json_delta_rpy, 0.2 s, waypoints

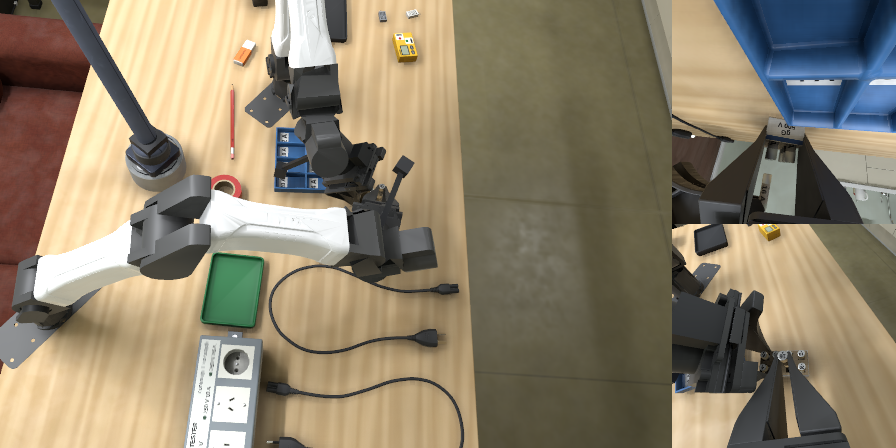R 360 185 91, -34 69 -64, 89 45 2, 9. L 315 188 20, 65 23 -72, -32 95 1, 35. Camera 526 -283 942, -20 39 -90, 78 61 9

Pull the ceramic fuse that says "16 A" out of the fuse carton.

{"right": {"position": {"x": 0.8, "y": 0.1, "z": 4.1}, "rotation": {"roll": -0.2, "pitch": -0.2, "yaw": -0.1}, "grip": 0.06}, "left": {"position": {"x": -0.1, "y": -0.1, "z": 0.0}, "rotation": {"roll": 0.0, "pitch": 0.1, "yaw": -0.1}, "grip": 0.34}}
